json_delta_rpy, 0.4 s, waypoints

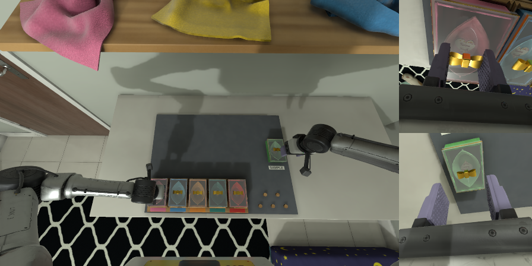R 386 -394 166, 0 0 -100, 1 100 0, 54. L 222 192 76, -1 0 -100, 0 -100 0, 41. Base. Head 0 69. Camera 216 0 822, 36 0 -93, 0 -100 0

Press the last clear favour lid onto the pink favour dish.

{"right": {"position": {"x": -0.1, "y": 0.0, "z": 0.1}}, "left": {"position": {"x": 0.0, "y": -0.3, "z": -3.1}, "grip": 0.38}, "base": {"forward": 0.0, "left": 0.1, "turn_left": 0.0}, "head": {"pan": 0.1, "tilt": 0.0}}
